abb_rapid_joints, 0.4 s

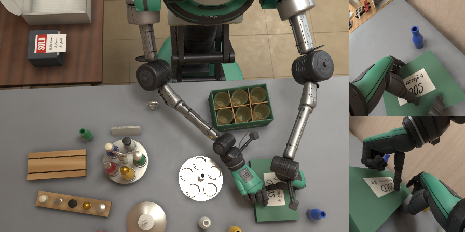R joints 61 0 -53 60 4 -25 34, 714 134 42, 50 29 -81, 70 41 58, 36, tips 13 11 125, 15 81 126, 6 43 74, -10 40 66, -22 39 59. L joints 83 20 -64 53 40 -97 120, 690 222 34, 15 -25 -96, 0 -97 25, 71, tips 15 13 123, 15 -105 124, 6 -43 74, -10 -40 65, -22 -39 59. Torso joints 172. Base. Camera 758 -156 1182, -28 2 -96, 4 100 1
T_ROB_R: MoveAbsJ [61.2,-0.2,-53.2,60.2,4.3,-25.1,34.3], vmax, fine, tool0;
T_ROB_R: g_MoveTo 36.2;
T_ROB_R: Set_thumb [13.1,11.0,124.6];
T_ROB_R: Set_index [15.1,81.1,125.7];
T_ROB_R: Set_middle [6.1,43.4,73.8];
T_ROB_R: Set_ring [-9.8,39.8,66.0];
T_ROB_R: Set_little [-21.6,39.4,59.2];
T_ROB_L: MoveAbsJ [82.8,20.4,-64.0,53.3,40.5,-97.0,119.6], vmax, fine, tool0;
T_ROB_L: g_MoveTo 71.5;
T_ROB_L: Set_thumb [15.3,12.5,122.9];
T_ROB_L: Set_index [15.5,-104.5,124.1];
T_ROB_L: Set_middle [6.1,-43.4,74.1];
T_ROB_L: Set_ring [-9.6,-40.0,65.5];
T_ROB_L: Set_little [-21.6,-39.5,59.1];
Set_torso [172.1];
Set_base [0.0,0.0,0.0];

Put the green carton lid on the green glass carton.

T_ROB_R: MoveAbsJ [61.2,-0.4,-53.1,60.1,4.1,-25.1,34.4], vmax, fine, tool0;
T_ROB_R: g_MoveTo 35.1;
T_ROB_R: Set_thumb [16.2,12.9,124.6];
T_ROB_R: Set_index [15.2,81.3,125.7];
T_ROB_R: Set_middle [6.1,44.0,73.2];
T_ROB_R: Set_ring [-9.9,39.8,66.0];
T_ROB_R: Set_little [-21.4,39.4,59.3];
T_ROB_L: MoveAbsJ [82.8,20.2,-64.0,53.2,40.5,-96.9,119.7], vmax, fine, tool0;
T_ROB_L: g_MoveTo 72.2;
T_ROB_L: Set_thumb [15.3,12.6,122.6];
T_ROB_L: Set_index [15.5,-107.1,123.3];
T_ROB_L: Set_middle [6.1,-43.4,74.2];
T_ROB_L: Set_ring [-9.4,-39.8,65.0];
T_ROB_L: Set_little [-21.4,-39.5,59.1];
Set_base [0.1,0.0,0.0];
